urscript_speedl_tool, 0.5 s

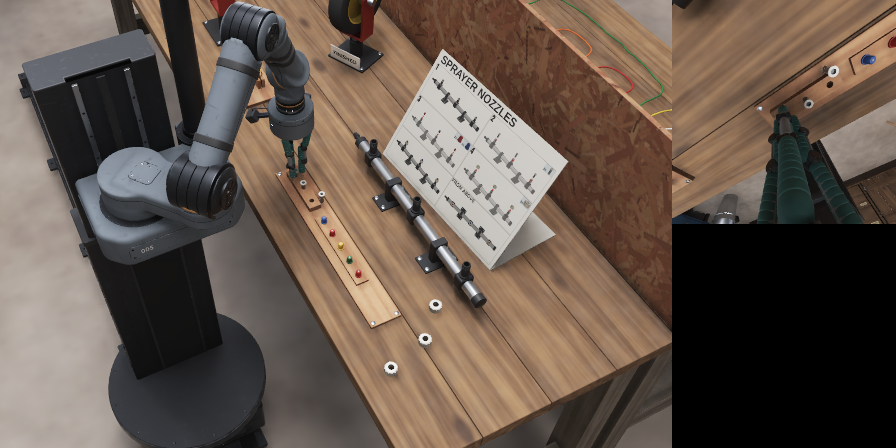R -93 1379 1305, 2 100 0, 58 -1 -81, 14. Base. Camera 1426, 0 77 64, 100 0 0

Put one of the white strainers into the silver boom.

speedl(in_tool([0.002, 0.003, -0.067, 0.00, 0.00, 0.00]), a=5)
rq_move(236)
set_base([0.000, 0.000, 0.000])
